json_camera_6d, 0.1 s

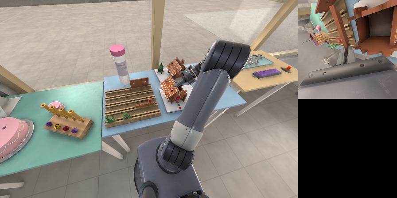R 188 -93 688, -73 52 44, 66 34 67, 8. Base. Head -14 53. Camera 668, 0 -60 -80
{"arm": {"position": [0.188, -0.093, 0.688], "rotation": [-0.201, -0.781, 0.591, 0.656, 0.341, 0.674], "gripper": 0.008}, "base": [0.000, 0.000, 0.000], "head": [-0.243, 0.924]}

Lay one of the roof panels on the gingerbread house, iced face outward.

{"arm": {"position": [0.188, -0.091, 0.690], "rotation": [-0.201, -0.781, 0.591, 0.655, 0.341, 0.674], "gripper": 0.005}, "base": [0.000, 0.000, 0.000], "head": [-0.242, 0.924]}
